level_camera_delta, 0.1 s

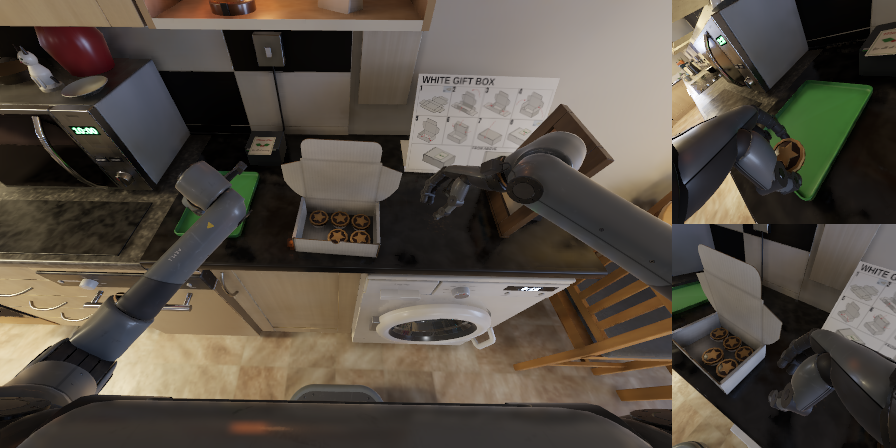R 224 425 381, -39 90 -17, -18 11 98, 36, tips 17 21 124, 26 73 124, 6 73 125, -13 41 66. L -318 514 437, 8 99 14, 87 0 -50, 32, tips 17 -12 124, 26 -77 125, 6 -44 69, -13 -41 61. Base. Head 1 52. Camera 589, 0 79 61, 100 0 0

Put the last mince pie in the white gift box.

R500500500500500500499t499501499i500499500m500500500r500500500 L521490497499518500485t501496500i500504500m500500500r500500500 B500500500
